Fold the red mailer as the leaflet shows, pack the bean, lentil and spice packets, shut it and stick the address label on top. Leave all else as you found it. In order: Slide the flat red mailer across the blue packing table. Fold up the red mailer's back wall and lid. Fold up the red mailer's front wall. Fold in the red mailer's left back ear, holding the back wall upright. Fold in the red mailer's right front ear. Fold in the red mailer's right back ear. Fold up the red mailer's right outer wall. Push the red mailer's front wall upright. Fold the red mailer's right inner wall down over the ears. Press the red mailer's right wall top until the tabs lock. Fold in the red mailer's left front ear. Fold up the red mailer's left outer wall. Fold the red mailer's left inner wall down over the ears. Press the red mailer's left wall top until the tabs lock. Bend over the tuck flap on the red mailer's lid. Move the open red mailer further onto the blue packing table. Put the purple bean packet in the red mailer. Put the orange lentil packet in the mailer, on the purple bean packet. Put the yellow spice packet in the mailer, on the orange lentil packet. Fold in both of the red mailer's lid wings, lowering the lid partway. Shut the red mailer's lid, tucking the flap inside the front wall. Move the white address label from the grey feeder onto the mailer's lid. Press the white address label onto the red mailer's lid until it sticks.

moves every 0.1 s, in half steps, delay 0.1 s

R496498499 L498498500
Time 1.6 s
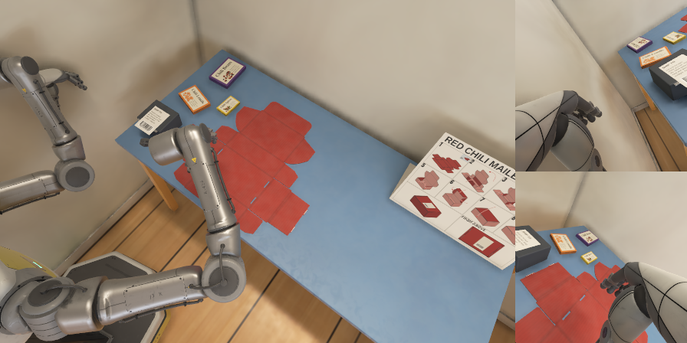C563 R461709373500600500542500591104t509490633i525612635m507613635r489613631e487687276 L343715431500600500458500409104t509510633i525388635m506387635r489387631e360724360

B500497499
B499489496
B498478492
B497468488
B496459484
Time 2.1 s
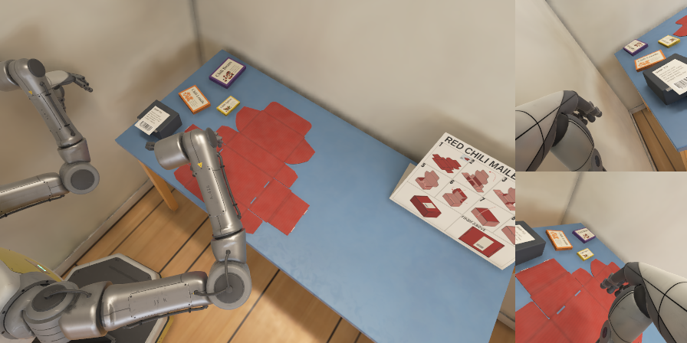C563 R470709366500600500544500590104t509490633i525612635m507613635r489613631e495687268 L353716427500600500455500410104t509510633i525388635m506387635r489387631e369724355

B495451481
B495444479
B494439477
L498498498 B494436476
B494435475
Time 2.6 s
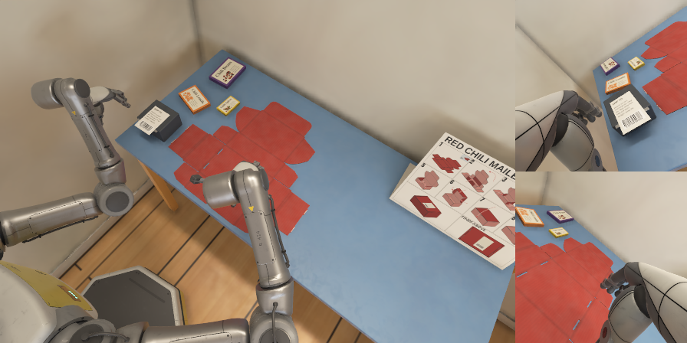C563 R504710337500600500551500586104t509490633i525612635m507613635r489613631e521687238 L393715408500600500448500414104t509510633i525388635m506387635r489387631e403724335

B493436475
B493439476
R496496499 B495443479
B496450481
B496458484
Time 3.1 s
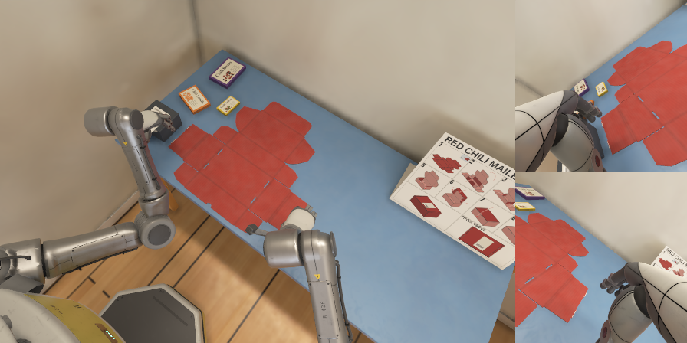C563 R538710305499600500558500581104t509490633i525612635m507613635r489613631e545687206 L432715385500600500441500419104t509510633i525388635m506387635r489387631e435724312

B497467487
B498478491
B499489495
hold
hold
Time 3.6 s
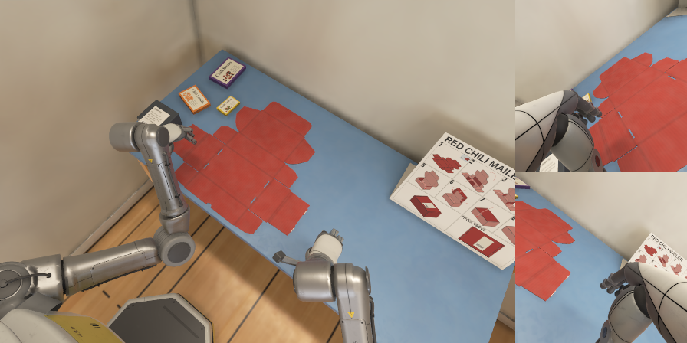C563 R547709294500600500561500579104t509490633i525612635m507613635r489613631e552687195 L445715377500600500439500421104t509510633i525388635m506387635r489387631e446724304

hold
hold
hold
hold
hold
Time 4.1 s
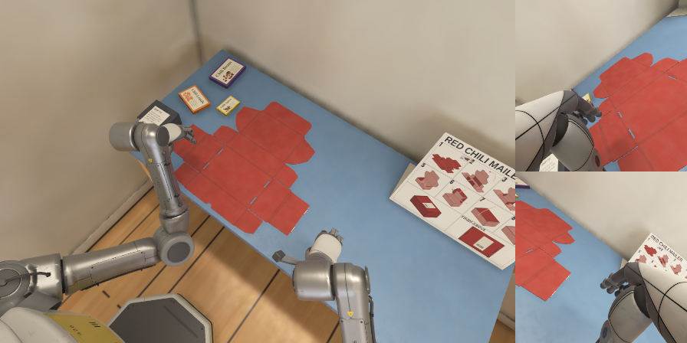C563 R547709294500600500561500579104t509490633i525612635m507613635r489613631e552687194 L445715377500600500439500421104t509510633i525388635m506387635r489387631e446724303

hold
R498490500e500496502 L498492500e500494500
R498480498e500484502 L498480498e500482500
R496468499e500472502 L496468499e500470500
R496458499e501464504 L496458499e500462502
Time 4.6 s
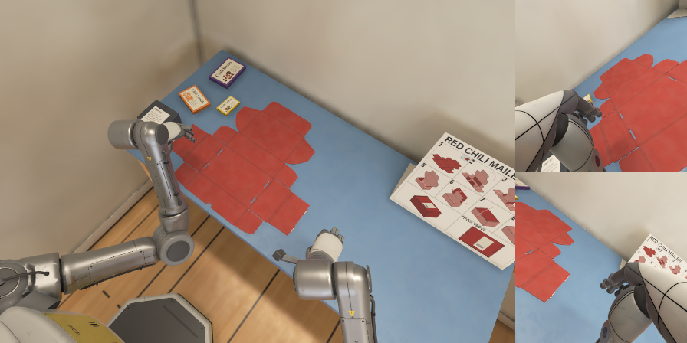C563 R547706294500600500561500579104t509490633i525612635m507613635r489613631e552683194 L445712377500600500439500421104t509510633i525388635m506387635r489387631e446720304

R496448499e501460506 L496450499e499456504
R496446499e501458506 L496448499e499454504
R498448500e501456506 L498450500e500454502
R498454500e499458504 L498454500e500456500
R496456499e499460504 L496458499e500460500
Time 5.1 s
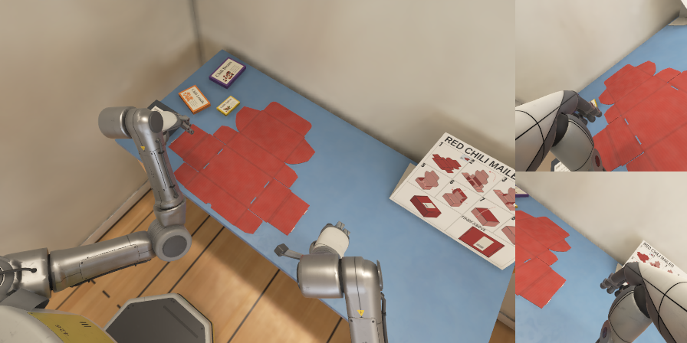C563 R547692294500600500561500579104t509490633i525612635m507613635r489613631e552671195 L445698377500600500439500421104t509510633i525388635m506387635r489387631e446707304

R496460501e499462504 L496460499e500462500
R498462502e501464504 L496462499e498464500
R498456500e501462504 L498458500e500460500
R496456499e499462504 L498458500e500460500
R496458499e499464504 L496460499e500462500
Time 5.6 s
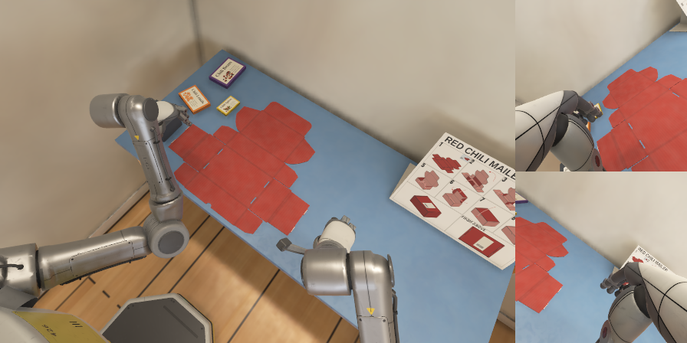C563 R547681294500600500561500579104t509490633i525612635m507613635r489613631e552660195 L445687377500600500439500421104t509510633i525388635m506387635r489387631e446697304

R496462499e500466502 L496462501e498464500
R496456499e499462504 L496458501e500460500
R496458499e499462504 L496458499e500460500
R498458500e499464504 L496460497e500462500
R498460500e501466504 L498462500e498464500
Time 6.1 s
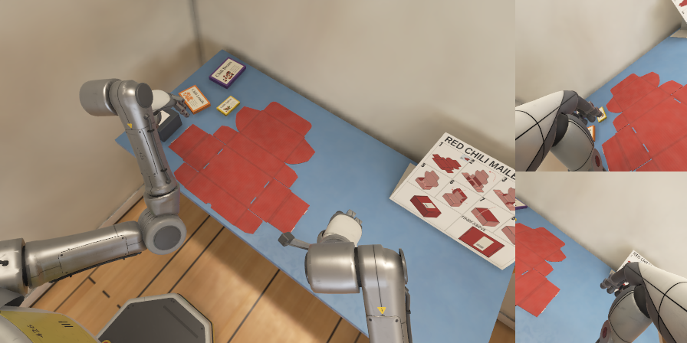C563 R547671294500600500561500579104t509490633i525612635m507613635r489613631e552649195 L445677377500600500439500421104t509510633i525388635m506387635r489387631e446686304

R496462499e500464502 L498462500e498464500
R496470499e500468500 L496468499e499468496
R496478499e500478502 L496480499e499478496
hold
hold
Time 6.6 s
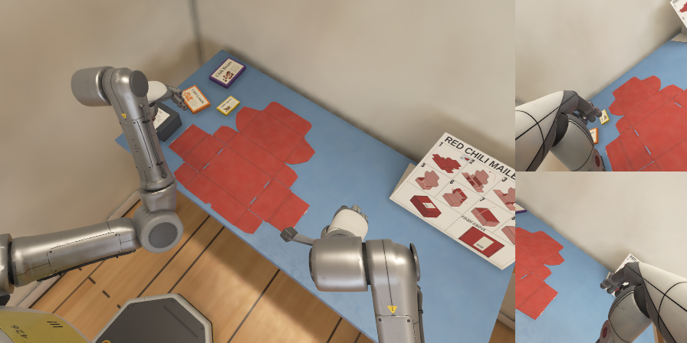C563 R547664294500600500561500579104t509490633i525612635m507613635r489613631e552642194 L445670377500600500439500421104t509510633i525388635m506387635r489387631e446679303

hold
hold
hold
L496496499
L497494505502500498500
L500488520507502497500e488508520
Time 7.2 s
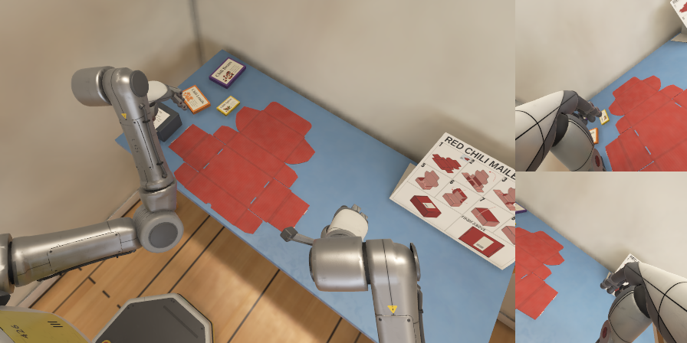C563 R547664294500600500561500579104t509490633i525612635m507613635r489613631e552642194 L445670377500600500439500421104t509510633i525388635m506387635r489387631e446679304

L502478539513506497500e478512538
L503472556517508495500e466516554
L507466565522512494500e454524566
L512466570526516495500e439530577
L516472571525520499500e423534584
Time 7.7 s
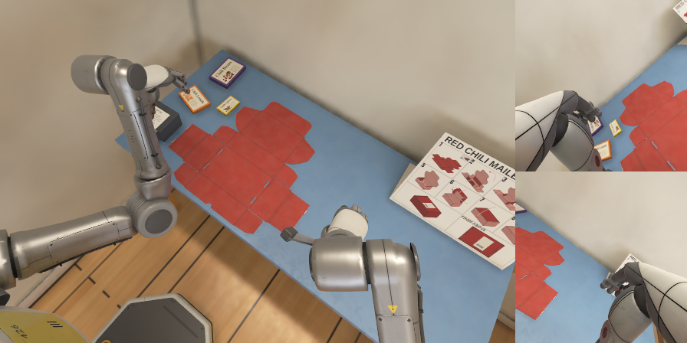C563 R547664294500600500561500579104t509490633i525612635m507613635r489613631e552642194 L447663391503599515433513427104t509510633i525388635m506387635r489387631e435684319

L517488565520524502500e408534587
L519510557515528507500e392536586
L517538546508530512500e378534583
L509568537497530514500e370530575
L495596525486528518500e366524566
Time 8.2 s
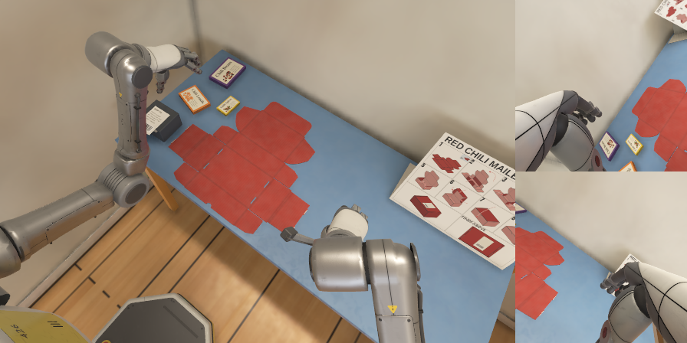C563 R547664294500600500561500579104t509490633i525612635m507613635r489613631e552642194 L453666407498596527416514447104t509510633i525388635m506387635r489387631e406691341

L477618514477524520500e364518553
L460632504471518523500e369510542
L444632496469512522500e379504532
L432622492467506520500e391498522
L431606490470502516500e409494516
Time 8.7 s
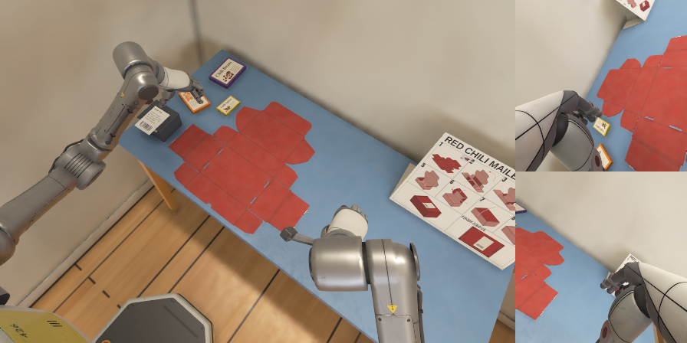C563 R547664294500600500561500579104t509490633i525612635m507613635r489613631e552642194 L443699408480598506409484462104t509510633i525388635m506387635r489387631e372694352

L439582487475500511500e430494510
L453556488480498508500e454494507
L473530492489498504500e477494503
L489510496496498501500
hold
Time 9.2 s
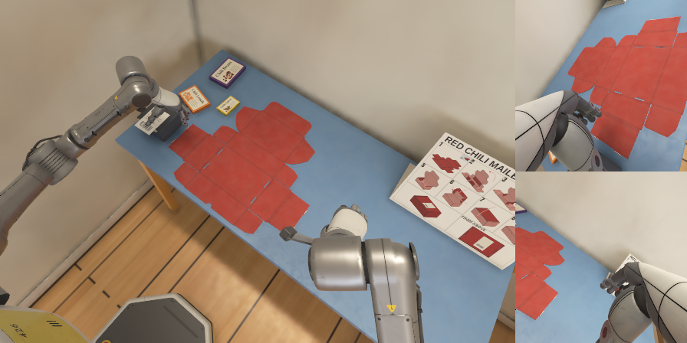C563 R547664294500600500561500579104t509490633i525612635m507613635r489613631e552642194 L431716405471595489411469466104t509510633i525388635m506387635r489387631e360693353

hold
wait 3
L498496498
hold
hold
hold
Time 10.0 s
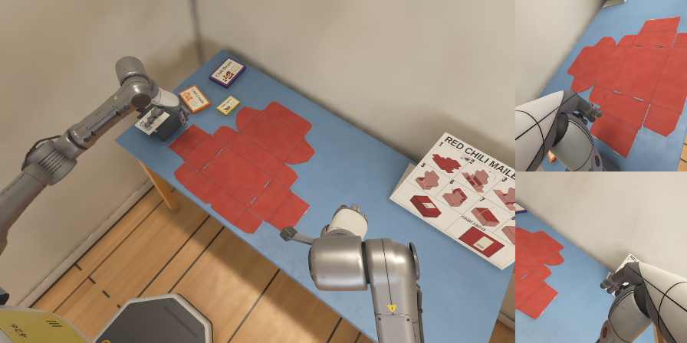C563 R547664294500600500561500579104t509490633i525612635m507613635r489613631e552642194 L431716405471595489411469466104t509510633i525388635m506387635r489387631e360693353

hold
R498502502502500502500
R498508510505502505500
R499514516509504508500
R497518522514504511500e500518502
R498524528517506516500e500520500
R497530532520508521500e500530498
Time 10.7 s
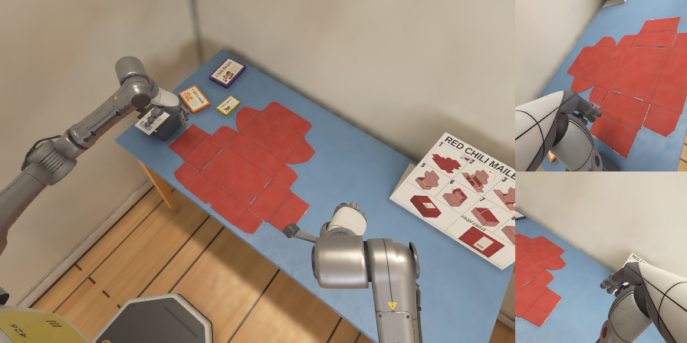C563 R547668299492599508563499578104t509490633i525612635m507613635r489613631e552645194 L431715405471595489411469466104t509510633i525388635m506387635r489387631e360693353

R499534536524510523500e498534500
R502536541525512526500e498540498
R501540543530514531500e497544495
R505546544534518534500e495552493
R509542543535520538500e494550491
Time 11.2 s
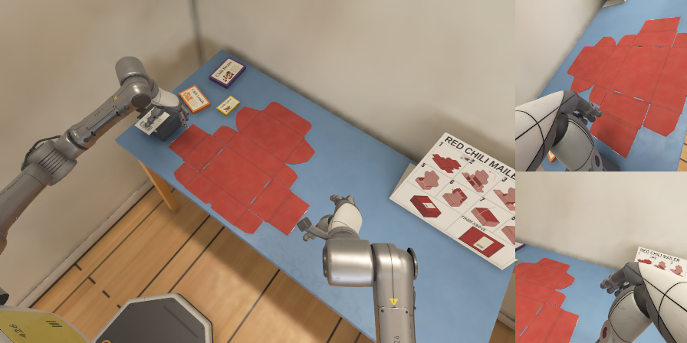C563 R546678311470590531571499570104t509490633i525612635m506613635r489613631e551655193 L431716405471595489411469466104t509510633i525388635m506387635r489387631e360693353

R508544540538522541500e491554492
R502540541542522544500e489558492
R487526542546518544500e488558498
R464508546550510545500e487558503
R435482548554504546500e485560513
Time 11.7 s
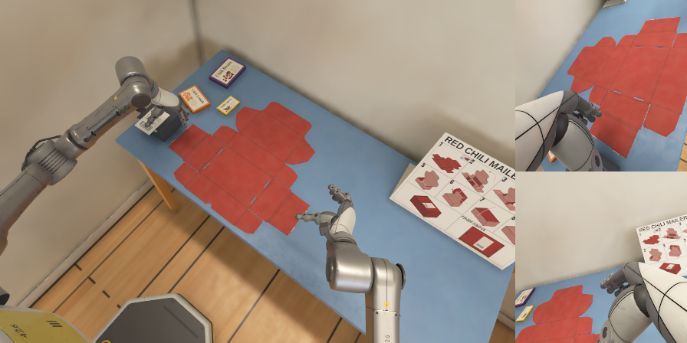C563 R545686325448555566581507558104t509490633i525612635m506613635r489613631e549669191 L431716405471595489411469466104t509510633i525388635m506387635r489387631e360693353

R415456546557500549500e485556521
R407438536561498552500e484554525
R416428521562498556500e480554528
R429426508561502562500e477560530
R448430493560508566500e473564531
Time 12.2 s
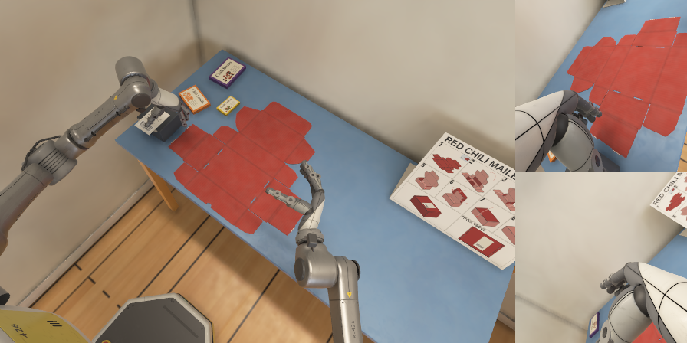C563 R524670335438487577576514564104t509490633i525612635m506613635r489613631e545682196 L431716405471595489411469466104t509510633i525388635m506387635r489387631e360693353

R466432479558510573500e469564532
R501430467558510596500e470556535 L498498498
R547420463559500629500e475542540
R580428468554486650500e486524540
R590448480550476651500e492508537
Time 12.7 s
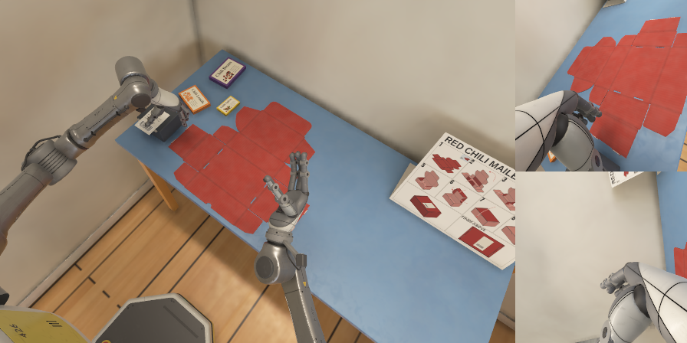C563 R529648327493416554552543574104t509490633i525612635m506613635r489613631e539693203 L431715405471595489411469466104t509510633i525388635m506387635r489387631e360693353

R582470489549470647500e495502536
R566490495550470643500e497498534
R548510504547472638500e499494535
R528524512543476636500e499492533
R508532518537478634500e501488533
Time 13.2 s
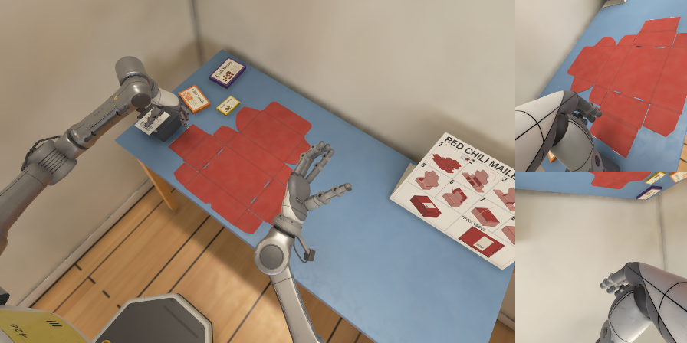C563 R552647326583456534473521594104t509490633i525612635m506613635r489613631e538693211 L431715405471595489411469466104t509510633i525388635m506387635r489387631e360693353

R493538523529480625500e504482527
R486536526518484608500e508478522
R487528522506484587500e511472515
R486520519497484571500e515468507
R485516515494484560500e515466505
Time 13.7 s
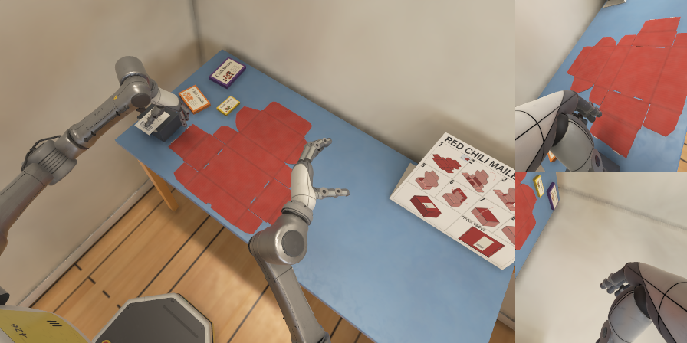C563 R550660333580539546464470588104t509490633i525612635m506613635r489613631e541687215 L431716405471595489411469466104t509510633i525388635m506387635r489387631e360693353

R483518513492486558500e514468503
R485534511488492559500
R487562512477502561500
R490602510463512562500
R487628503451520557500
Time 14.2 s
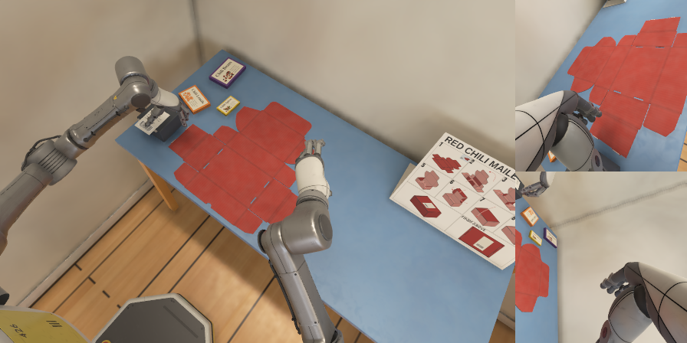C563 R545674337544581539479467592104t509490633i525612635m506613635r489613631e542682220 L431715405471595489411469466104t509510633i525388635m506387635r489387631e360693353

R481628492447522548500
R477612483449520540500
R474590478455518531500
R472574478460516524500
R474558478465512519500e482508537
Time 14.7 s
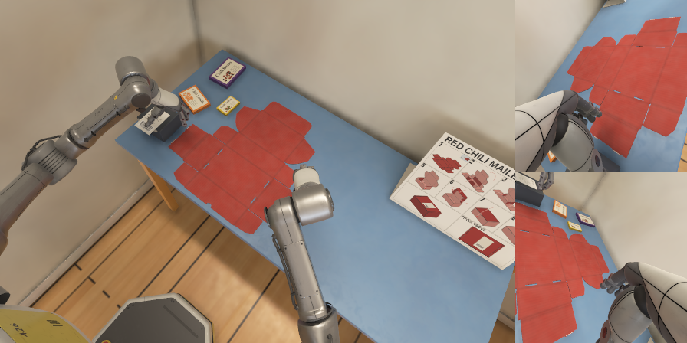C563 R538706332510599491503509600104t509490633i525612635m506613635r489613631e538683230 L431715405471595489411469466104t509510633i525388635m506387635r489387631e360693353

R477542481472510515500
R483530484479508512500
R486518489486504507500
R493508492493502503500
hold
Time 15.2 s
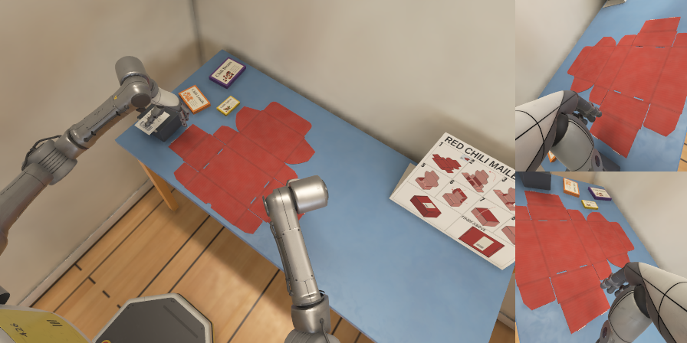C563 R533716328498595470508530595104t509490633i525612635m506613635r489613631e535684234 L431715405471595489411469466104t509510633i525388635m506387635r489387631e360693353

hold
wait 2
R499498496
R499496494
hold
hold
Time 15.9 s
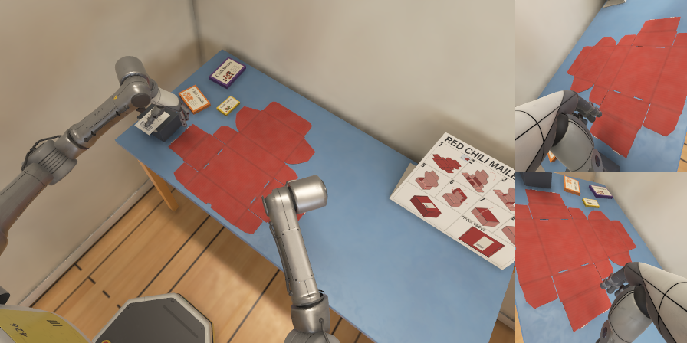C563 R533715327498595470508530595104t509490633i525612635m506613635r489613631e536684234 L431715405471595489411469466104t509510633i525388635m506387635r489387631e360693353

R502506500 L500504500
R512538513 L512536513
R519566524 L521566525
R516550520500500500500 L517552518
L505518505
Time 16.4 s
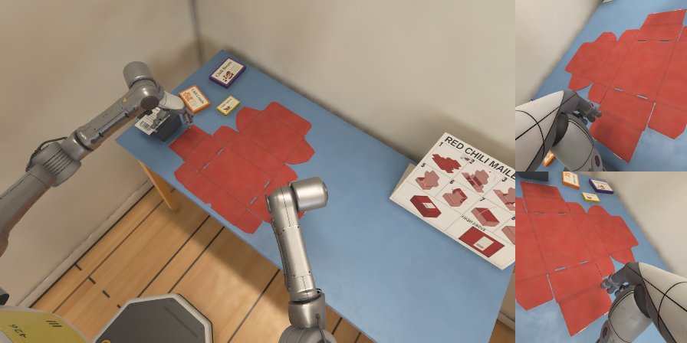C563 R536725331497595469508531595104t509490633i525612635m506613635r489613631e533687236 L434725409471595488411469466104t509510633i525388635m506387635r489387631e364694352

hold
R495496495
hold
hold
R502500500 L502500498
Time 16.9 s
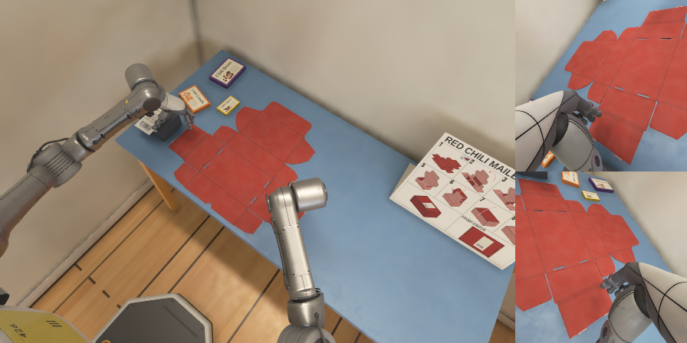C563 R535726331497595469508531595104t509490633i525612635m506613635r489613631e533687236 L434725409471595489411469466104t509510633i525388635m506387635r489387631e364694352

R500500500 L502500498
hold
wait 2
R500498498 Lt500497501i500497499m500499500
Lt503477505i501486494m500491499r500497499
Lt510438501i503471483m499476495r498485495
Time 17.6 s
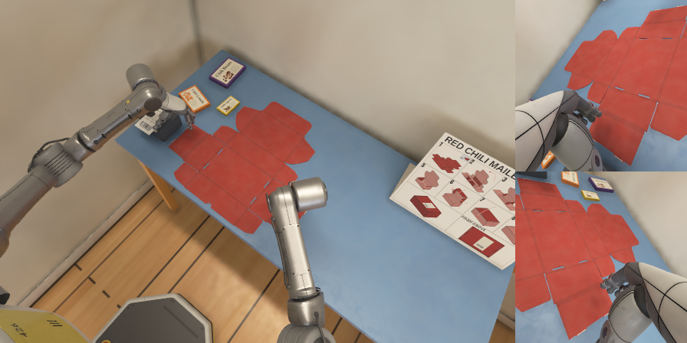C563 R536726331497595469508531595104t509490633i525612635m506613635r489613631e533687237 L434726409471595489411469466104t509508634i525386634m506387635r489387631e364694352

Lt517408482i503465475m499460485r495472487
Lt517414469i503469474m498464482r493465479
Lt513441465i502481481m499477486r495478485
Li501493492m499489490r497489491
Li500498497m500492492r499493493
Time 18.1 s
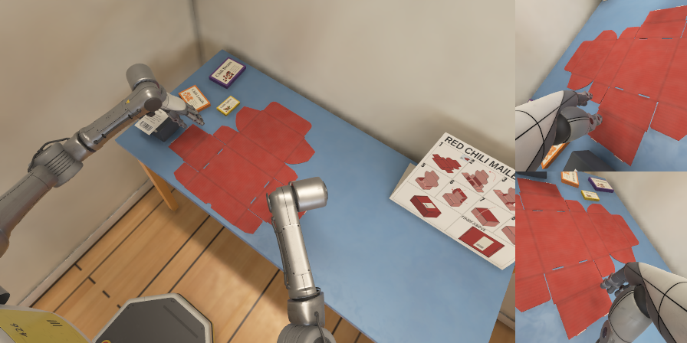C563 R536726331497595469508531595104t509490633i525612635m506613635r489613631e533687237 L434726409471595489411469466042t529401608i529347607m505340617r482350612e364694352

Li500499499
Rt500504501i500503499 Li500499499
Rt503523505i501514494m500509499r500503499 Li500499498
Rt510562501i503529483m499524495r498515495 Li500499498
Rt517592482i503535475m499541485r495528487 Li500498497
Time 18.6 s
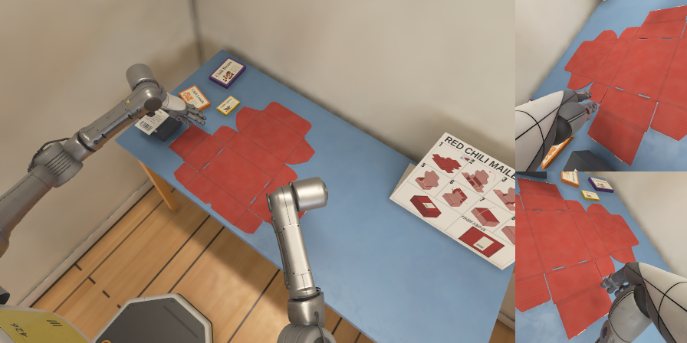C563 R536726331497595469508531595101t510502636i525621632m506618635r489615631e533687237 L434726409471595489411469466038t531395601i528347608m505334610r481344606e364694352

Rt517586469i503531474m498537482r493535479
Rt513559465i502519481m499527481r495522485
Ri501507492r497511491
Rt503510490i500502497m500506493r499507493
Rt501503497i500501499
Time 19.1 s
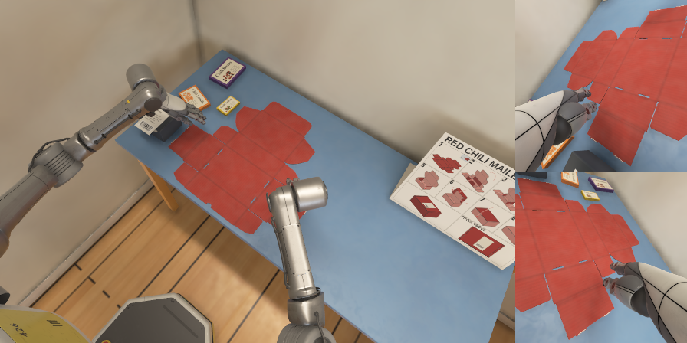C563 R536726331497595469508531595039t530603603i528652608m505664612r481651611e533687237 L434726409471595489411469466039t531395601i528345605m505334610r481344606e364694352

R502518500i500501499 L504518501
R508556510i500501498 L511554508
R513584515i500501498 L516584513
R515592517500500500500i500502497 L517592516
R510578510 L512576511
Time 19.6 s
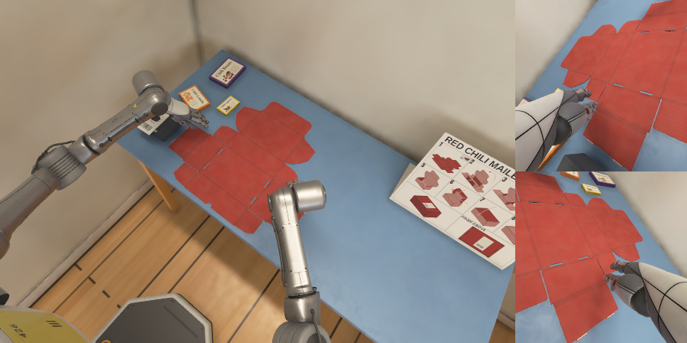C563 R538739334497595469508531595039t530605601i528653607m505665610r481656606e529692239 L437739412471595488411469466039t531395601i528345605m505334610r481344606e369697350

R505550503 L504548503
R501532496 L498532498
R499528496 L498526498
R495522497 L501520494
R488510500 L504510489
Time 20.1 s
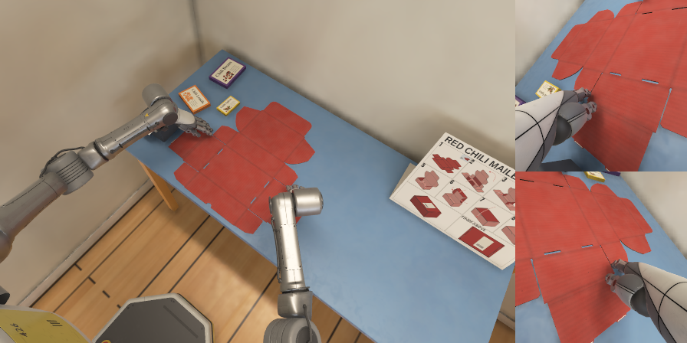C563 R539751335497595469508531595039t530605601i528655605m505665610r481656606e526696240 L438751413471595489411469466039t531395601i528345605m505334610r481344606e370700348

R486502491m500499502 L501504478
R488502477m501499502 L497502467
R493500466m502498503 L494500460m502502503
R494500458 L495500454m503503504
R496500452 L496500450m504503504
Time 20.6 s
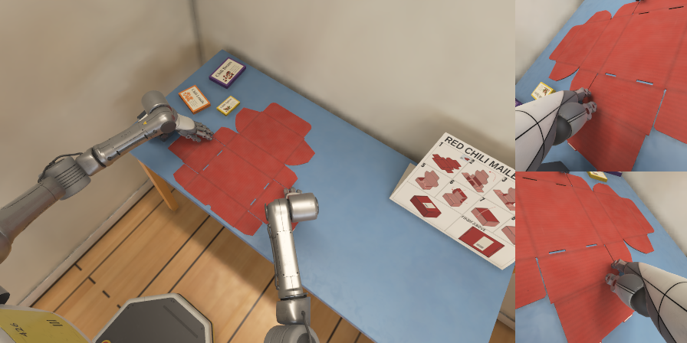C563 R536752331498595470509530595040t530605601i528655605m503667608r481656606e527699233 L438752406472596490411470465040t531395601i528345605m502332608r481344606e365705344

R497500448m502498503 L495500446m504502502
R497500444 L495500444m505502502
R496500442m502499502 L496500440m505502502
R496500442m502497503 L495500438m505503503
R496500440 L495502438m506503503
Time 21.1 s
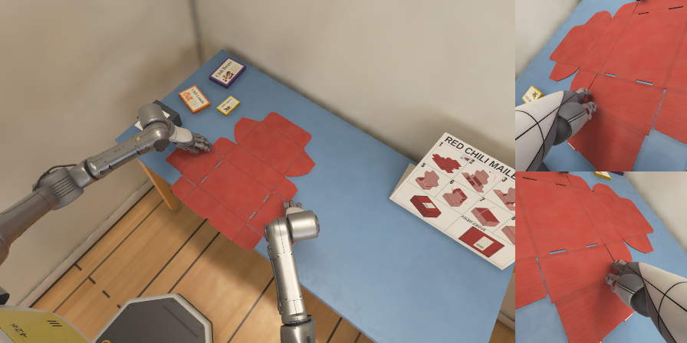C563 R536752317498596471509529595040t530605601i528655605m504667610r481656606e531702219 L437752392472596490411471464039t531395601i528345605m503334609r481344606e358712338

R496500442m503497503 L494502440m505503503
R496502442m502499500 L496500440m505503503
R497504446 L495502444m504503504
R498504451 L496502450m504503504
R497502456m502500498 L497502454m504503503
